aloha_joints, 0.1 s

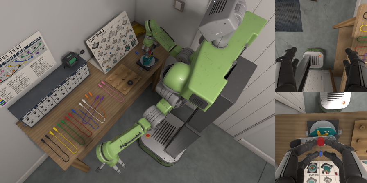R joints 3 -17 65 62 125 141 32, 481 -218 127, 0 0 -100, 1 100 0, 18, tips 18 -18 145, 18 16 145, -18 13 144, -18 -13 144. L joints 80 -28 87 56 117 152 -143, 150 566 190, 1 -1 -100, 100 0 1, 126, tips 18 74 147, 18 -74 147, -18 -74 147, -18 74 147. Torso joints 790. Base. Camera -26 639 1309, 26 -39 -88, -79 -62 4
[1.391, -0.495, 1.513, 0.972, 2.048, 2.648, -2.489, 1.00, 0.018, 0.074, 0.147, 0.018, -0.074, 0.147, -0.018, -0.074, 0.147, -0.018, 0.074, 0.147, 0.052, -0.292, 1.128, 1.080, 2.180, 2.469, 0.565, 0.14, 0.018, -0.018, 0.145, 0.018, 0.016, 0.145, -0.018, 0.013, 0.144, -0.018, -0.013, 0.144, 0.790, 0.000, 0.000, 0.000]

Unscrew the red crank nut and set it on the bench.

[1.390, -0.494, 1.512, 0.972, 2.048, 2.648, -2.488, 1.00, 0.018, 0.074, 0.147, 0.018, -0.074, 0.147, -0.018, -0.074, 0.147, -0.018, 0.074, 0.147, 0.053, -0.291, 1.129, 1.076, 2.182, 2.466, 0.548, 0.17, 0.018, -0.019, 0.146, 0.018, 0.017, 0.147, -0.018, 0.015, 0.146, -0.018, -0.015, 0.146, 0.790, 0.000, 0.000, 0.000]
